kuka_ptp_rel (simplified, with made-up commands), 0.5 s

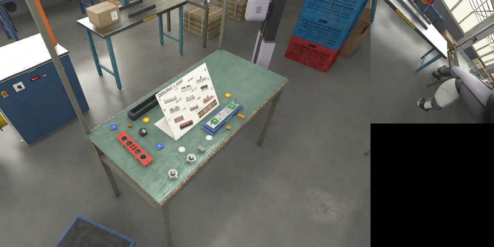R joints 153 66 18 120 -114 -78 108, 447 -346 939, 0 0 -100, 50 -87 0, 53, tips 12 7 104, 20 72 105, 5 72 105, -8 33 55. Torso joints 743. Base. Camera 627 2151 1915, 0 -68 -74, -100 -2 1

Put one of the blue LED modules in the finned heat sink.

PTP_REL {A1 0.08, A2 0.09, A3 -0.06, A4 0.01, A5 -0.04, A6 -0.01, A7 -0.05}
GRIP(53.1)
SET_base({forward 84.6, left -35.9, turn_left 4.56})
